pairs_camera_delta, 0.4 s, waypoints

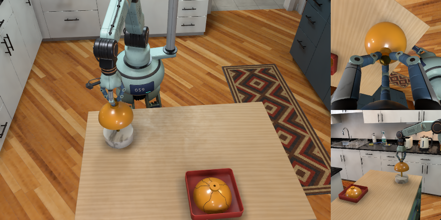R -220 -43 1291, -1 73 69, -5 -69 72, 21, tips 0 -20 147, 15 9 146, -17 8 146. Base. Camera 1115, 1 -72 -70

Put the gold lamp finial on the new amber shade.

position x=+0 y=+0 z=+0 rotation rx=+0.3 ry=-24.0 rz=-22.7 grip=+10 thumb thumb_x=+0 thumb_y=-4 thumb_z=+0 index index_x=+4 index_y=+2 index_z=+0 middle middle_x=-3 middle_y=+3 middle_z=+0 | base forward=+0 left=+0 turn_left=+0.0
